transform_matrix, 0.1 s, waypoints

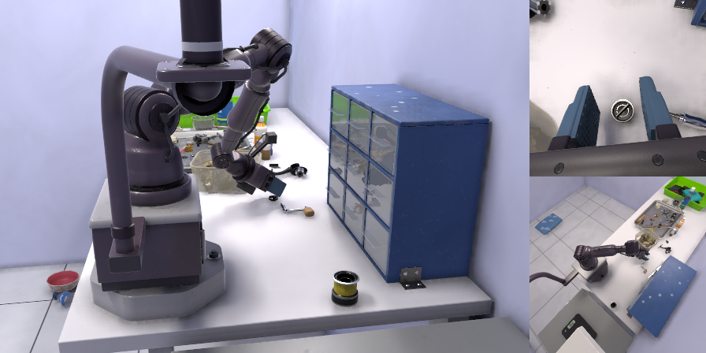R 277 377 40, 74 35 -58, 42 -91 0, 42. Camera 53 -852 487, 15 93 -32, 99 -16 0
matrix: 0.522 0.424 0.740 0.277 0.242 -0.906 0.348 0.377 0.818 -0.002 -0.575 0.040; gripper: 0.042

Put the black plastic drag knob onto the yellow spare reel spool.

matrix: 0.522 0.424 0.740 0.278 0.242 -0.906 0.348 0.377 0.818 -0.002 -0.575 0.028
